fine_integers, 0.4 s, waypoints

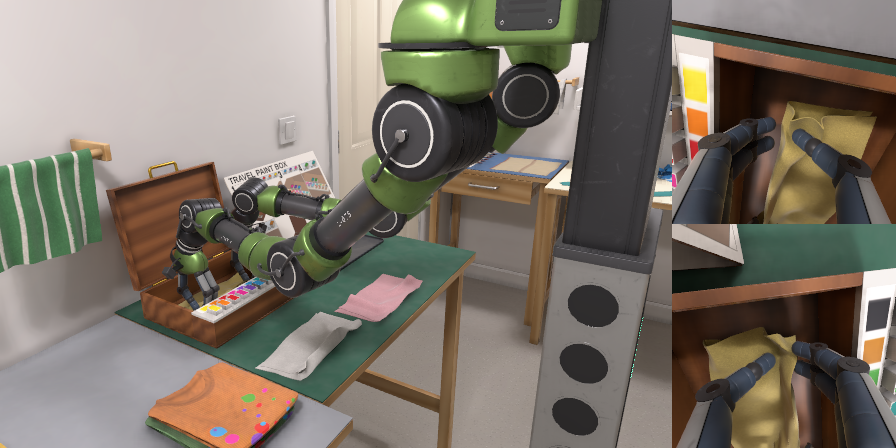R 712 -81 38, -17 -1 -98, -98 5 17, 18, tips 0 -18 146, 12 17 146, -12 17 146. L 712 95 38, -17 -1 -99, 98 9 -17, 18, tips 0 18 146, 12 -17 146, -12 -17 146. Base. Camera -171 838 640, 52 -78 -34, -84 -55 -2
71190,-8089,3837,20778,-21724,-1748,1776,0,-1803,14571,1151,1679,14637,-1152,1688,14644,71156,9528,3846,-20310,-22247,1830,1770,0,1767,14579,1152,-1717,14650,-1151,-1708,14630,0,0,0

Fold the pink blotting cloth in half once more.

70723,-7995,13471,21654,-22671,-8,1777,0,-1792,14604,1151,1650,14638,-1152,1684,14641,70674,9573,13449,-21185,-23193,75,1705,0,1751,14584,1151,-1627,14651,-1151,-1622,14644,-3,-16,0
